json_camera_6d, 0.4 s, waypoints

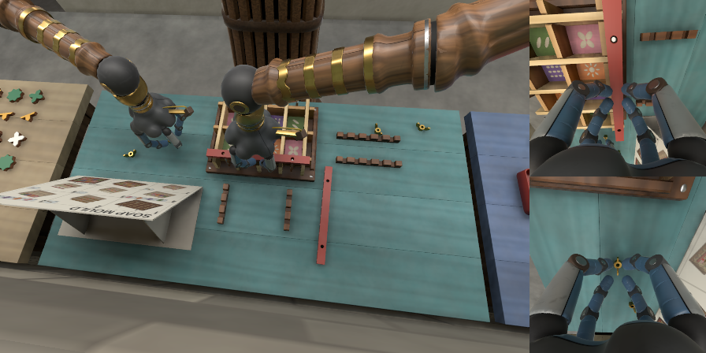R -300 -126 846, 7 33 94, -73 66 -18, 31, tips 0 -25 179, 25 -1 178, 0 26 179, -25 0 179. L -19 -57 732, 6 34 94, 58 75 -31, 25, tips 0 23 177, 22 -5 176, 3 -22 176, -21 3 176. Base. Camera 1604, -6 -33 -94
{"right": {"position": [-0.300, -0.126, 0.846], "rotation": [0.677, 0.678, -0.286, -0.733, 0.656, -0.180], "gripper": 0.031, "thumb": [0.000, -0.025, 0.179], "index": [0.025, -0.001, 0.178], "middle": [0.000, 0.026, 0.179], "ring": [-0.025, 0.000, 0.179]}, "left": {"position": [-0.019, -0.057, 0.732], "rotation": [0.810, -0.567, 0.150, 0.583, 0.752, -0.307], "gripper": 0.025, "thumb": [0.000, 0.023, 0.177], "index": [0.022, -0.005, 0.176], "middle": [0.003, -0.022, 0.176], "ring": [-0.021, 0.003, 0.176]}, "base": [0.000, 0.000, 0.000]}

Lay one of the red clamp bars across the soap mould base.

{"right": {"position": [-0.300, -0.126, 0.846], "rotation": [0.674, 0.682, -0.285, -0.736, 0.652, -0.181], "gripper": 0.031, "thumb": [0.000, -0.025, 0.179], "index": [0.025, 0.000, 0.178], "middle": [0.000, 0.026, 0.179], "ring": [-0.025, 0.000, 0.178]}, "left": {"position": [-0.018, -0.056, 0.738], "rotation": [0.810, -0.567, 0.151, 0.584, 0.752, -0.307], "gripper": 0.009, "thumb": [0.002, 0.010, 0.170], "index": [0.005, 0.012, 0.167], "middle": [-0.011, -0.007, 0.167], "ring": [-0.006, -0.012, 0.167]}, "base": [0.000, 0.000, 0.000]}
